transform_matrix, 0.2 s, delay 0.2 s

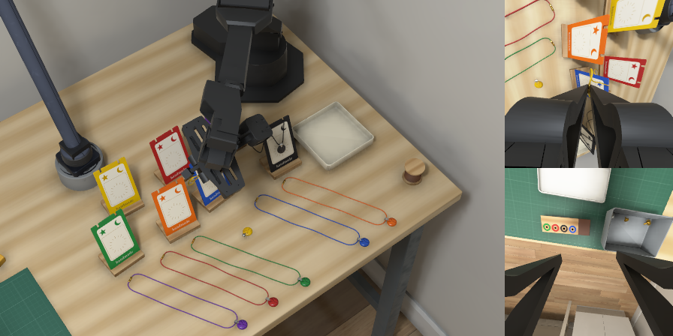R 396 -470 200, -2 -2 -100, -6 100 -1, 66. L 277 109 167, -38 7 -92, -91 16 39, 3. Camera 1006 -452 1454, -42 40 -81, 70 71 -2
right matrix: -0.998 -0.064 -0.020 0.396 -0.064 0.998 -0.016 -0.470 0.021 -0.015 -1.000 0.200; gripper: 0.066
left matrix: -0.174 -0.907 -0.384 0.277 -0.985 0.159 0.071 0.109 -0.003 0.391 -0.920 0.167; gripper: 0.003

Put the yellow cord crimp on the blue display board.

right matrix: -0.998 -0.063 -0.019 0.396 -0.062 0.998 -0.015 -0.470 0.020 -0.014 -1.000 0.200
left matrix: -0.173 -0.888 -0.427 0.286 -0.985 0.153 0.082 0.104 -0.008 0.435 -0.901 0.159; gripper: 0.000
